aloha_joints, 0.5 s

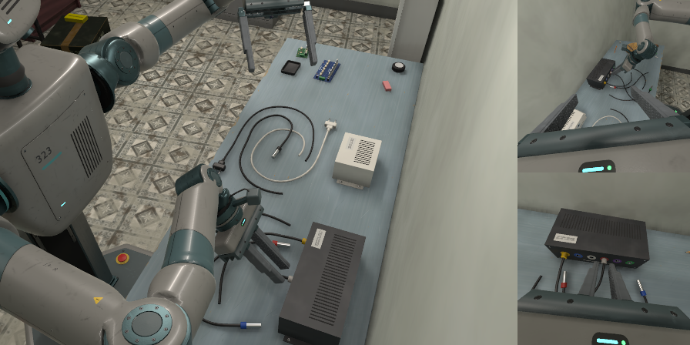R joints 94 13 -103 125 -130 95 114, 570 13 857, 64 0 -77, 0 -100 0, 25. L joints 26 82 14 122 -56 77 -16, 453 351 1130, 41 -68 -60, -85 -52 0, 128. Torso joints 590. Base. Camera 701 -464 1684, -24 64 -73, 94 35 0
[0.454, 1.439, 0.246, 2.134, -0.984, 1.335, -0.274, 1.00, 1.642, 0.229, -1.791, 2.184, -2.271, 1.652, 1.996, 0.19, 0.590, 0.000, 0.000, 0.000]

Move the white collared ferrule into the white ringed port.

[0.454, 1.438, 0.248, 2.134, -0.984, 1.336, -0.273, 1.00, 1.612, 0.235, -1.814, 2.143, -2.314, 1.618, 1.973, 0.19, 0.590, 0.000, 0.000, 0.000]
